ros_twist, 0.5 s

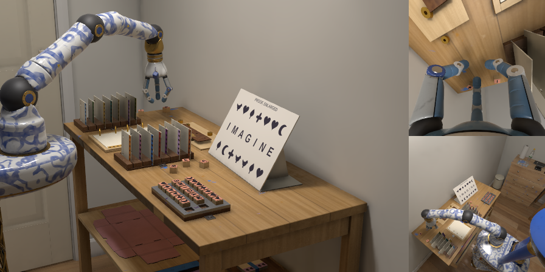R 632 258 97, 6 2 -100, -58 81 -2, 35, tips 0 -25 146, 22 13 147, -22 13 147. Base. Camera -286 -1830 679, 45 84 -31, 88 -47 0

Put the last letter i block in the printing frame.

twist: {linear: {x: -0.038, y: 0.213, z: -0.076}, angular: {x: -0.03, y: -0.06, z: 1.08}}
gripper: {position: 0.035}
thumb: {thumb_x: 0.000, thumb_y: 0.000, thumb_z: 0.000}
index: {index_x: 0.000, index_y: 0.000, index_z: 0.000}
middle: {middle_x: 0.000, middle_y: 0.000, middle_z: 0.000}
cmd_vel: {linear: {x: 0.000, y: 0.000}, angular: {z: 0.000}}
